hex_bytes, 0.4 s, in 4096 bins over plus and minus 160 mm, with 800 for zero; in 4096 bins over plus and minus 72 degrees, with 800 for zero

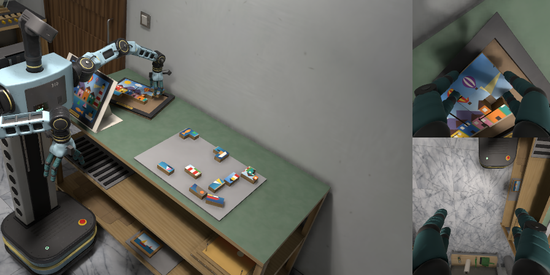R -381 1011 1071, 0 100 0, 58 0 82, 112, tips 19 -66 131, 19 66 131, -19 66 131, -19 -66 131. L -134 1237 2097, 2 100 1, 36 1 -93, 74, tips 19 45 131, 19 -45 131, -19 -45 131, -19 46 131. Base. Camera 1301, 9 59 80, 99 -15 0

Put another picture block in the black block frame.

8008008008008008000008008008008008008008008008008008008007F87FF87E800800800780800800800800800800800800800800800800800800800
